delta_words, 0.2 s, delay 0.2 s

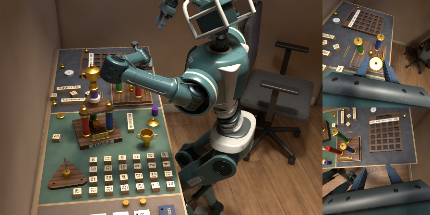R 24 927 1963, -45 88 -14, -29 0 96, 54. L -70 987 1602, -11 71 69, 99 0 16, 39. Base. Camera 1202, 2 60 80, 100 -4 0

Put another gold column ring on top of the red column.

R right 0 L right 6 down 10 near 1 cw 1 close 39 B500500500
